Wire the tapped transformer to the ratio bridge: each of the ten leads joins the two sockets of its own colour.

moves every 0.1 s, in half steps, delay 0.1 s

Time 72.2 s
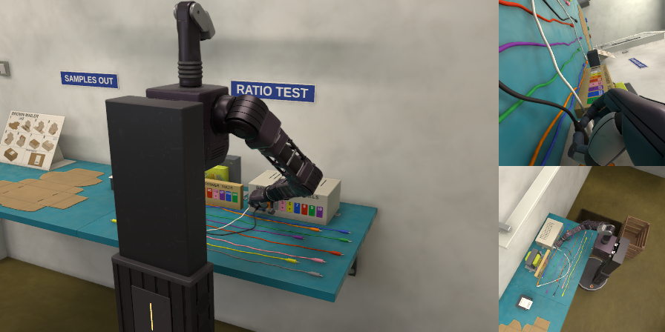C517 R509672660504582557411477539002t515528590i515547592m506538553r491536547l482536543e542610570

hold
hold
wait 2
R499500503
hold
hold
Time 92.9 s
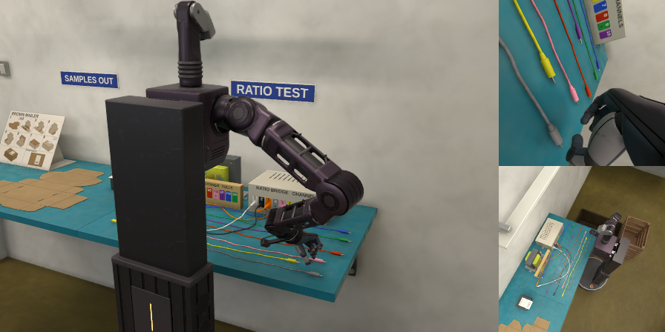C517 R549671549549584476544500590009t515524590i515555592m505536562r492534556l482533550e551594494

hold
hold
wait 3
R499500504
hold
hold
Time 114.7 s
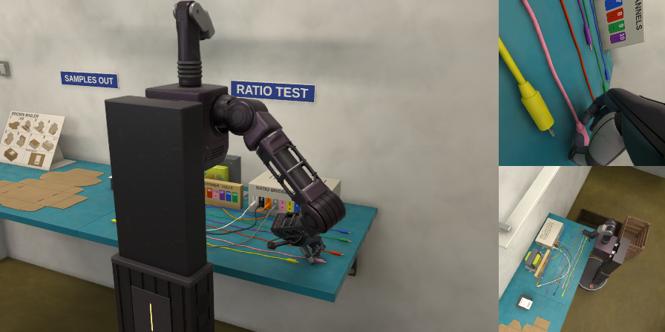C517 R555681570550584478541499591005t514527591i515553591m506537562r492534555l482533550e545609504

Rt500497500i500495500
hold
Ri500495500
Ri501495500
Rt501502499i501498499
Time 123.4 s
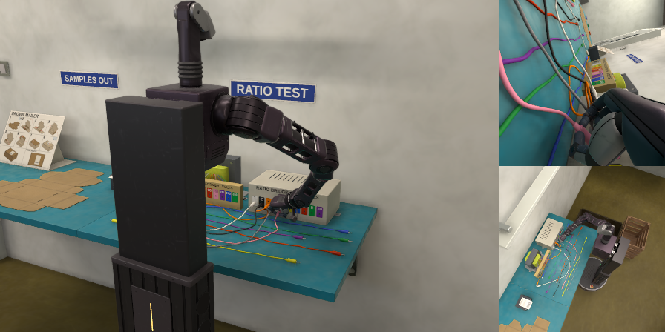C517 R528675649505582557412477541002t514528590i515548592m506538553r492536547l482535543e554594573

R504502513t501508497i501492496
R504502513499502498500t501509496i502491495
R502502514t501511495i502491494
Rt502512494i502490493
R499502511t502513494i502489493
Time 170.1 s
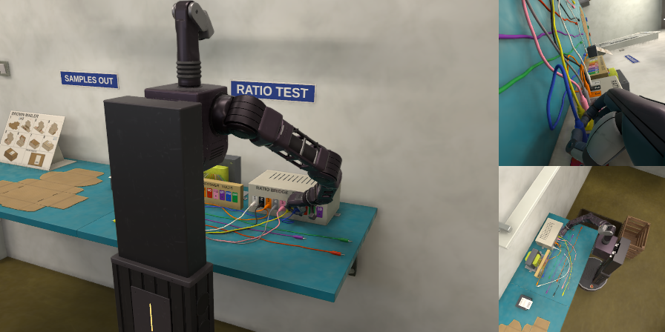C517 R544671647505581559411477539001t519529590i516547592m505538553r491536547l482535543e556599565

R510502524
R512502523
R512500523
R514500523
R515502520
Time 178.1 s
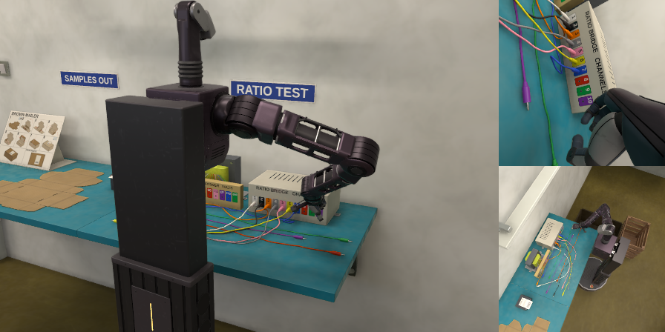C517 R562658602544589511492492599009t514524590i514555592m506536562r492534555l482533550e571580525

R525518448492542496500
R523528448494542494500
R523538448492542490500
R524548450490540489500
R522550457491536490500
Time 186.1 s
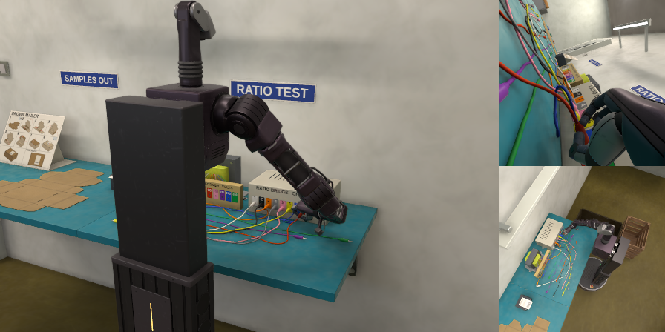C517 R547670637482570569424445536002t515528590i515548591m506538553r491536547l482535542e547614554

hold
hold
R497500499
hold
R498500501497500497500
R499500504494500487500
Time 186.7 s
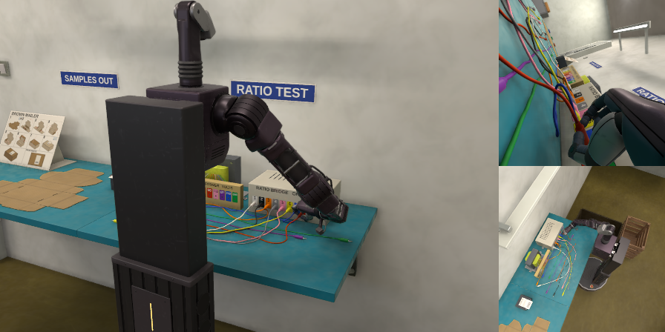C517 R547670637482570569424446535002t515528590i516548591m506538553r491536547l482535542e547613555

R501500508490500476500
R501500508486498469500
R501500510485498467500
R501500510485498467500
R501502510487500473500
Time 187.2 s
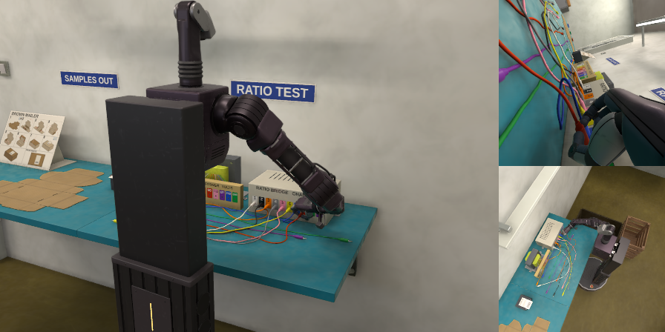C517 R548671639497579561414467539002t515528590i516548591m506538553r491536547l482535542e552610552

R501500508493500483500
R501498508
R501498508
R501500508
hold
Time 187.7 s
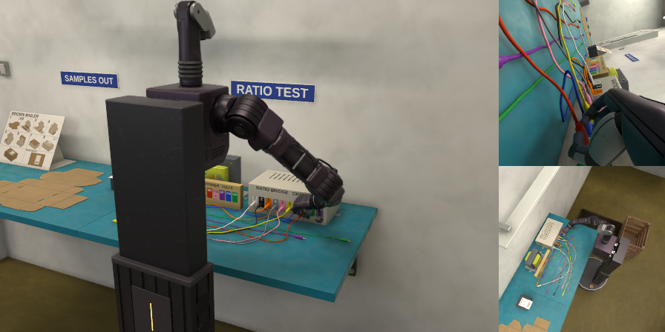C517 R549672641505582557411477540002t515528590i516548591m506538553r491536547l482535542e553608553

hold
hold
R501498502t501507498i501494497l500500501
Rt501511495i502490494m500500501r500500501
R501498504t501513494i502489493
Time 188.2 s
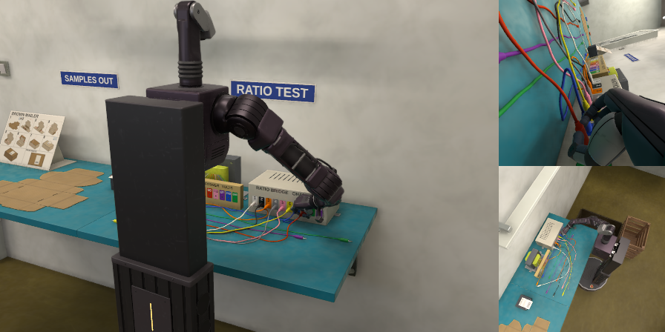C517 R550672641505582558411477540002t515528590i516548591m506538553r491536547l482535543e553608554

R502498506i502488493
R502500506m500500499r500500499
R501500508t501515492i502486491
R503500510t502518490i503483489
R504500511t502520488i504481487
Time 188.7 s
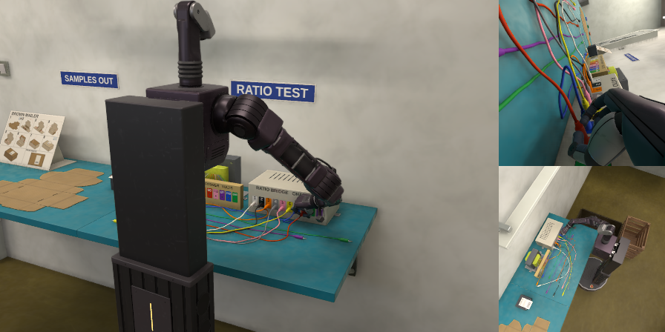C517 R550671642505582558411477540002t516529590i515548591m506538553r492536547l481535543e552608555

R506502513t502522485i505480484l500500499
R507502515t503524483i506478482
R507502517t503524483i506477481
R509502516
R510502518t502522485
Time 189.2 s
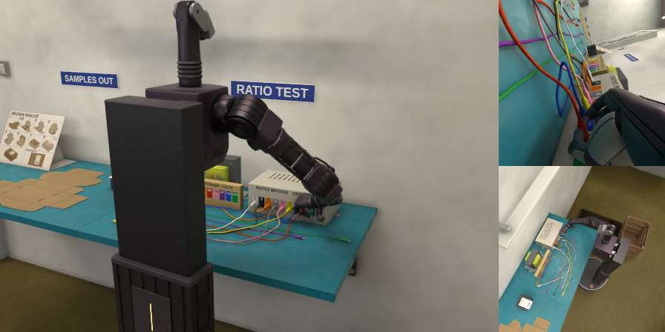C517 R551672643504582558411477539000t517531589i515548591m506538552r492536547l481535542e551608558

R509504520499502498500
R507504523
R506502525
hold
R507502523
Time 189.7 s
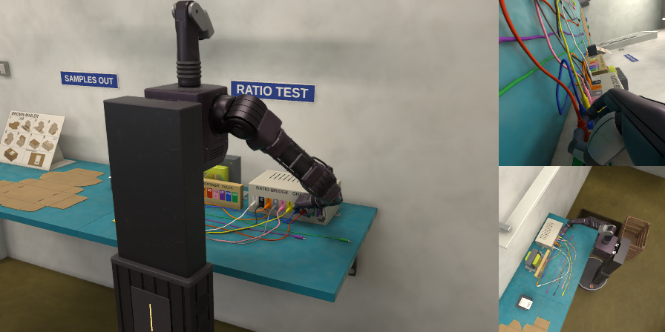C517 R551672644505581558411477539000t517531589i515548592m506538552r492536547l482535542e550608560

R509502522
R511502522
R508502518
R506502517
R505502515
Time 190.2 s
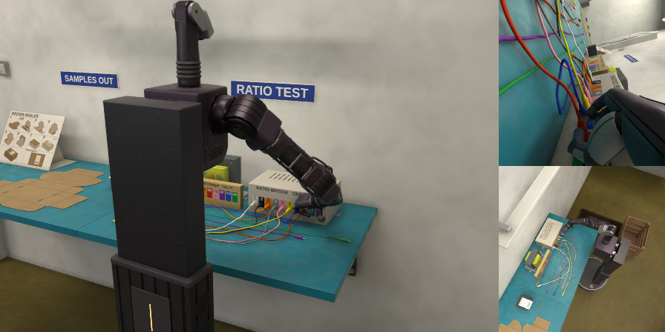C517 R551672644504581559411477539000t517531589i515548592m506538552r492536547l482535542e550608559

hold
hold
R507502517
hold
R511504520
R509504522
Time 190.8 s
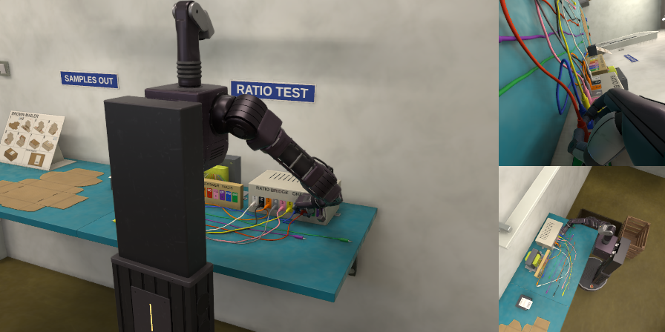C517 R551672644504581559411477539000t517531589i515548592m506538552r492536547l482535542e551608559

R508504525
R507504527
R509502527
hold
R510502524
R512504523
R509504520
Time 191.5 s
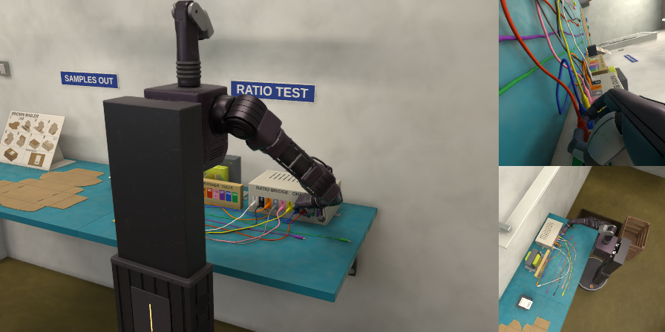C517 R551672644504581559411477539000t517531589i515548591m506538552r492536547l482535542e550608560

R506502517
hold
hold
hold
Rt500512494i503487492
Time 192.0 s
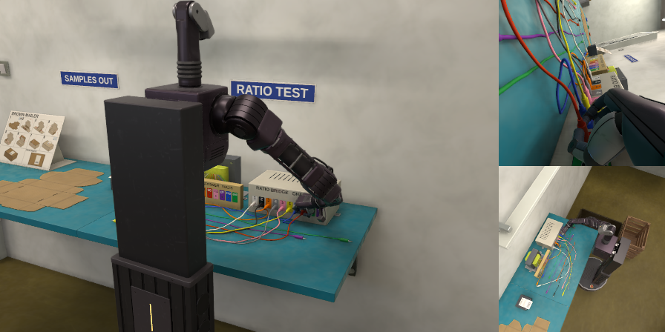C517 R551672644505581559411477539000t517531589i515548592m506538552r492536547l482535542e551608559

Rt500500499i500499500
Rt500498500i500502500
Rt500496500i499504500
Rt500497501i500504500
R505504515t500498500
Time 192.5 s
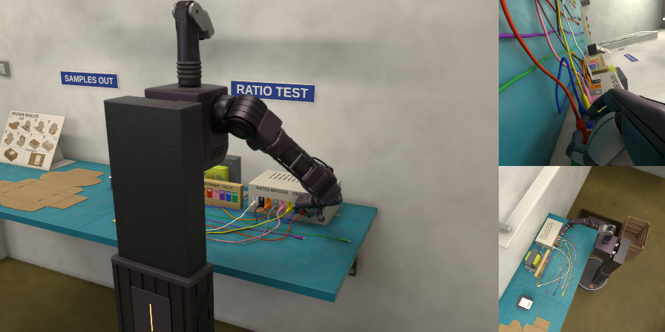C517 R551672644506580559411477539005t517526589i515550591m506538552r492536547l482535541e551608559

Rt500500499i500504501
Rt500501500i499505501
Rr501500500
Ri499505501l498500501
R501504510i499505502
R499504503i499505502
R494504496494502502500r501500500
R490502489
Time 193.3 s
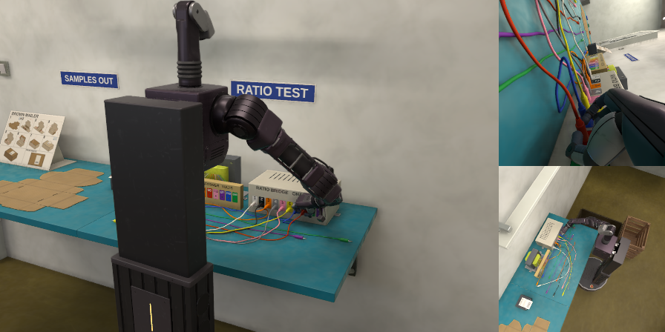C517 R552672644506580559411477540006t517527589i515554591m506538552r493536547l481535542e551608557

R486502483
R485502480r499500500
R488500481498500501500i500500501l501500500
Rr498500500
Rt499499500i500499500m500500502r499499501l501499501
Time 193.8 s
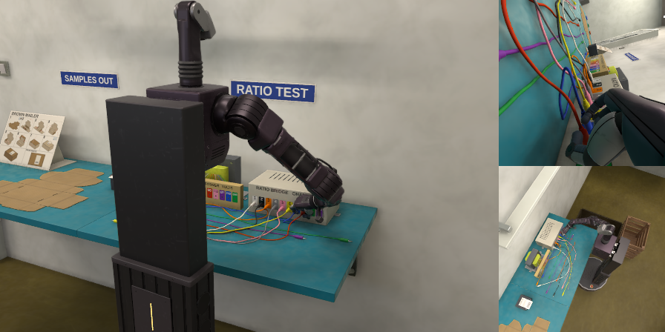C517 R550672641506582558412477541007t517527589i514556593m506538552r493536547l481535542e553608552

Ri500499499m500499505r500497503l501499503
Rt498498501i500499499m500498506r500498505l501498503
Rt498503501i501494499m500499508r500499507l501499507
R496498501
R496496501i501495500
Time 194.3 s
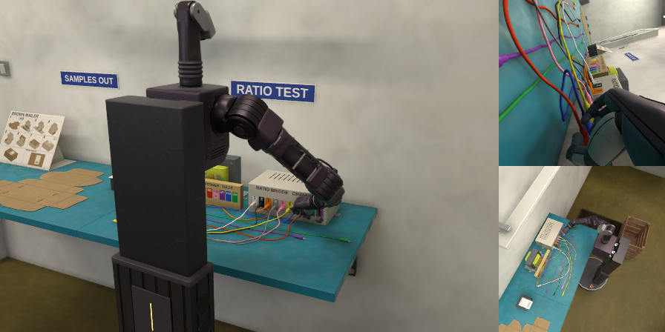C517 R550672640506582557412477541004t515527590i515552592m506536561r492533553l482533548e553608552

R497496503i501495500
R499496504t500497500i501495500
R500498506i500495500
R501500508t500499500i500499500
R502500508t501511495i502492494m500500499r500500499l500500499
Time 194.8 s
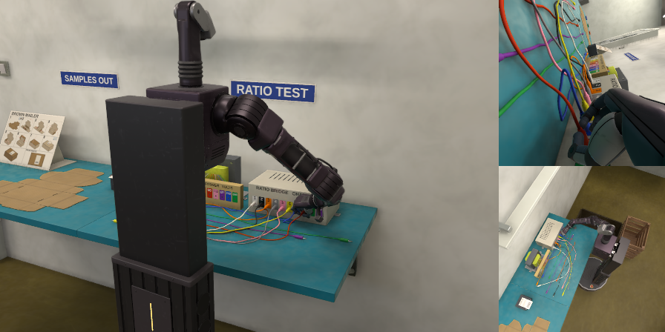C517 R549671641505582557412477541002t515526590i516545592m506536562r492534555l482533550e553608553

R506498511t502522488i503485488m500500497r500500498l500500498
R508498512t503527481i505480482r500500497
R508496512t503525482i505480483m500500497l500500498
R508494512t503523484i505480484m500500497r500500498l501500498
Ri504480486r500500498
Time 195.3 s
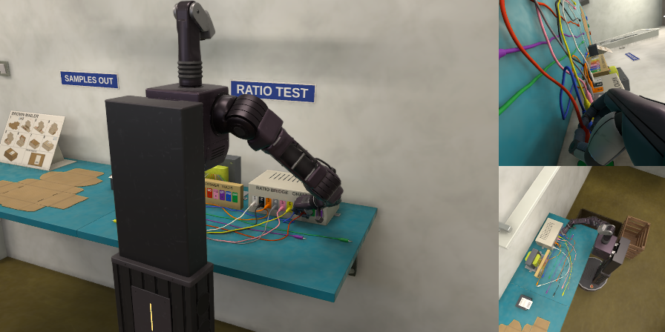C517 R550672642505582557411477541000t516532588i517543588m506536559r492534552l482533548e552608555

Rm500500497r500500498l500500498
R504492513
R504490513t503523484i505480484m500500497r499500498l500500498
R506490511
R505490509
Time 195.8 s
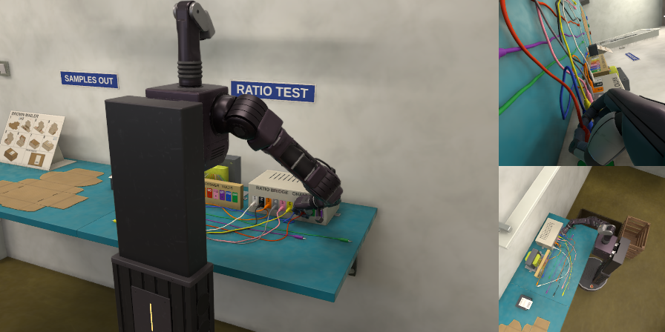C517 R550672642505582557411478541000t516532589i517543589m506536554r492533549l482533545e552608555

R502490506m500501499r500501499l500501499
hold
R502492506
hold
Rt503523483i505480484m500501499r500501499l500501499
hold
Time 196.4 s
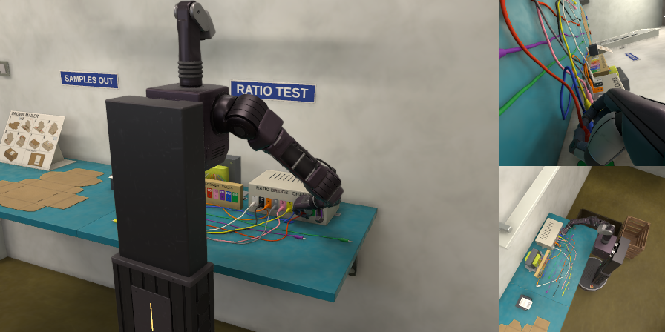C517 R550672642506582557411478541000t516532589i516542589m506538552r492535547l482535543e552608554

Rt502521485i504482486m499500500r500501500
Rt500511494i502493495m500499504r500499502l500500502
Rt499498500i499506501m500499508r500499504l501499504
Rt498493501i498512502r500499507l501498506
R502492506t498493501i498512502
Rt498494501i498510502m500500503l500499503
Ri499506501
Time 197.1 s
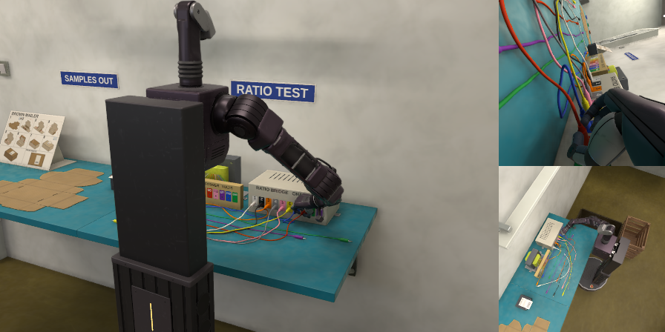C517 R550671642506582558412477541008t515525590i515554591m506537560r492534554l482533549e553608555

Rt500500501i500501500r500500501
Rt500501500
hold
R497500497i500499501
R494502489i500498501
R494502487
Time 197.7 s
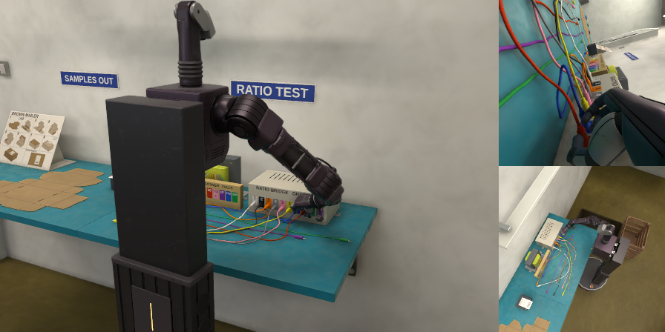C517 R550671642506582557412477541009t514524590i514556592m506537562r492534556l482533550e553608554

hold
Ri500499499
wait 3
R496496499t501504500i501495500
R495494497
R496494499t500504500i500495500e499504492
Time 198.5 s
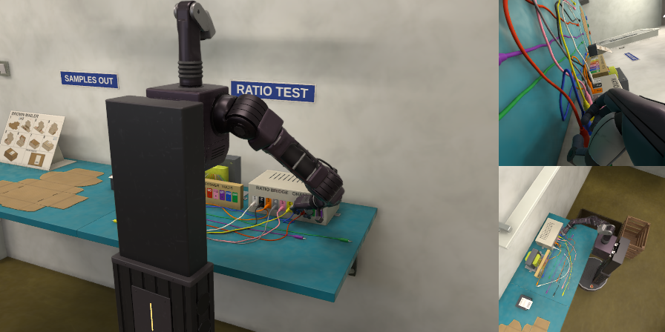C517 R549671641506582557412477541005t514526591i515552592m506537562r492534556l482533550e553608552

R498496501i500495500
R499500504i501495500
R502502508t500497500i501495500
R503500510t501503498i501496498
R504498511t501514492i502488491m500500498r500500498l500500498
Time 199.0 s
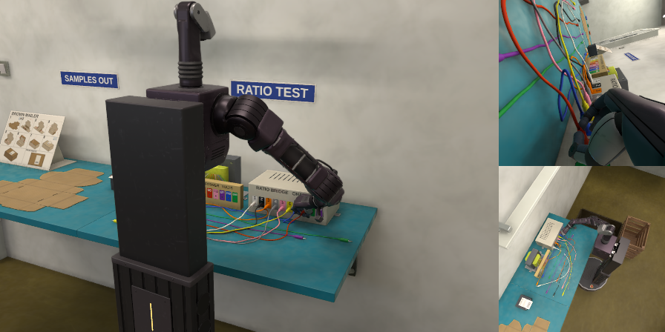C517 R549671641505582557412477541001t515527590i516545592m506537562r492534556l482533550e553609553

R506498513t502523485i504482484m500500497
R509500514t503526482i505479481r500500497l501500498
Ri505478481m500500497l501501498
R510498511r500500498
R507494515t503522485m500500497r500500498l500500498
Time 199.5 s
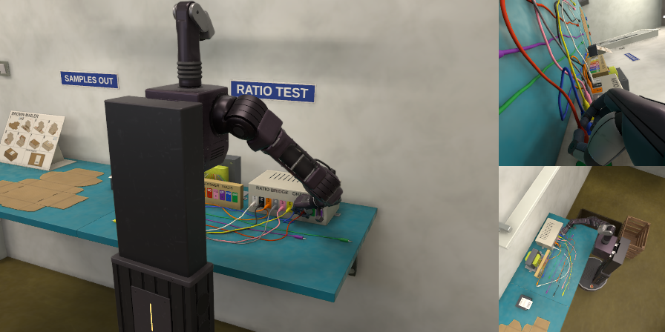C517 R550672642505582557411477540000t516532588i516544590m506537558r492534552l483533547e552609555

R504492513i505479483r500500498l500500498
hold
Ri505479482m500500498r500500498l500500498
R503492510
R502492506
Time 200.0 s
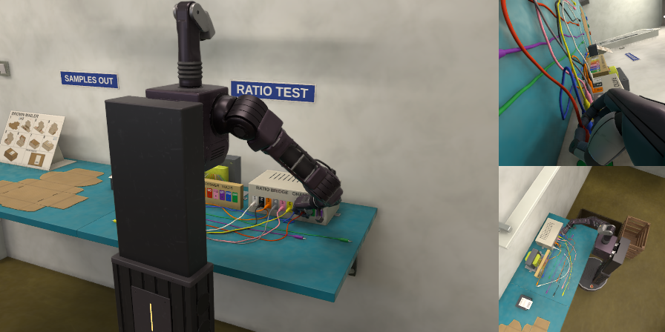C517 R550672642505582557411478541000t516532588i516544590m506537555r492534550l482533544e552609555

Rt503522485m500501498r500501498l500501499
hold
hold
R502498506
R499500504i505478482r499501499l500501500
R502500506
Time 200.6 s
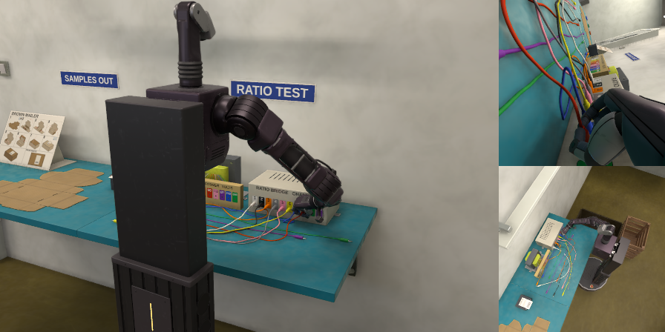C517 R550672642505582557411477541000t516532588i516544590m506538553r492535547l482534543e552609554

R502500508
R506500511
R508498512
R508498512
R508498512
